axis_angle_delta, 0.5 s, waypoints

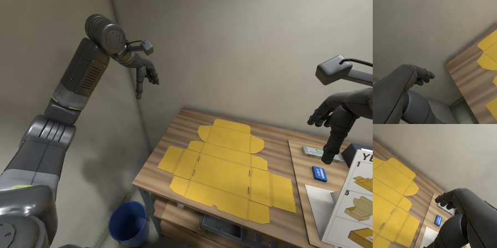R 408 -148 1172, 0 0 -100, 100 0 0, 96, tips 15 -12 123, 21 106 124, 4 106 125, -13 107 122, -28 104 102. L 515 361 1141, 0 0 -100, -100 0 0, 96, tips 15 12 123, 21 -106 124, 4 -106 125, -13 -107 122, -28 -104 102. Base. Head 22 40. Camera 83 36 1416, 70 28 -66, 37 -93 -1

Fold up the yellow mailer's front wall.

right position: 0.1 -0.4 -0.1; rotation: 0.82 0.57 0.06 0.2
left position: 0.1 -0.4 0.1; rotation: 0.34 0.93 -0.17 0.3
base: -1.1 4.0 3.6
